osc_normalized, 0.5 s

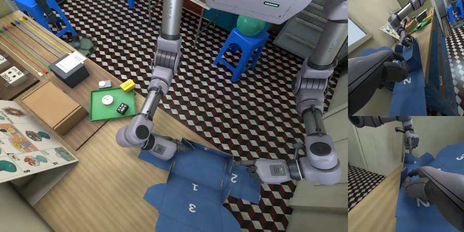R 394 -86 810, -46 26 -85, 29 95 14, 0, tips 33 78 95, 27 114 120, 5 40 64, -11 38 58, -27 36 55. L 416 213 856, 6 -23 -97, -26 94 -24, 0, tips 33 -78 94, 26 -109 121, 5 -40 64, -11 -37 59, -27 -36 55. Base. Camera 613 -64 1506, -44 -8 -89, -30 95 6

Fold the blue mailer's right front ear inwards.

[0.077, -0.074, 0.031, -0.029, -0.121, -0.063, 1.00, 0.000, 0.000, 0.000, -0.002, -0.008, 0.008, 0.000, 0.000, 0.000, 0.000, 0.000, 0.000, 0.000, 0.000, 0.000, 0.000, 0.000, 0.000, 0.000, 0.000, 0.000, 1.00, 0.000, 0.000, 0.000, 0.000, 0.000, 0.000, 0.000, 0.000, 0.000, 0.000, 0.000, 0.000, 0.000, 0.000, 0.000, 0.000, 0.000, 0.000]
